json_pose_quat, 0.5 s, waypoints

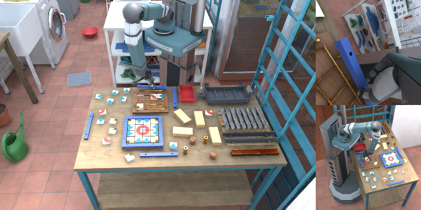R 208 52 48, -27 34 -90, -68 -73 -7, 9, tips 15 27 124, 16 58 126, 7 45 63. Base. Camera 1082 927 1067, -52 -50 -70, -69 72 0
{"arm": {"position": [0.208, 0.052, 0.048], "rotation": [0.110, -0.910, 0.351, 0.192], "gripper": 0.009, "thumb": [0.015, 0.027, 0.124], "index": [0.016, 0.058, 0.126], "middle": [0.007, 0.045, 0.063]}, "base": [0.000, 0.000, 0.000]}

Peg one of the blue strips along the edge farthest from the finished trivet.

{"arm": {"position": [0.208, 0.052, 0.042], "rotation": [0.110, -0.910, 0.351, 0.193], "gripper": 0.000, "thumb": [0.016, 0.036, 0.122], "index": [0.017, 0.049, 0.123], "middle": [0.007, 0.044, 0.063]}}
